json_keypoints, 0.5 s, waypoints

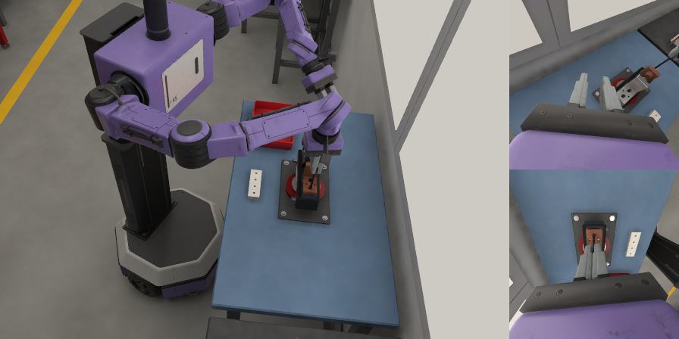R 584 -41 1069, 0 0 -100, -82 -57 0, 4. L 537 205 1080, 76 -29 -58, -36 -93 0, 26. Base. Camera 761 -841 1980, -26 59 -76, 87 48 7
{"right": {"points": [584.3, -40.9, 1189.4, 594.5, -34.4, 1069.4, 574.4, -48.2, 1069.4]}, "left": {"points": [446.0, 240.7, 1149.2, 529.1, 184.1, 1079.8, 545.5, 226.7, 1079.7]}, "base": [0.0, 0.0, 0.000]}

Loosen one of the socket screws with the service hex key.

{"right": {"points": [586.4, -42.2, 1189.6, 594.4, -48.7, 1069.6, 579.1, -35.1, 1069.6]}, "left": {"points": [446.0, 240.7, 1149.3, 529.1, 184.0, 1079.9, 545.5, 226.6, 1079.8]}}
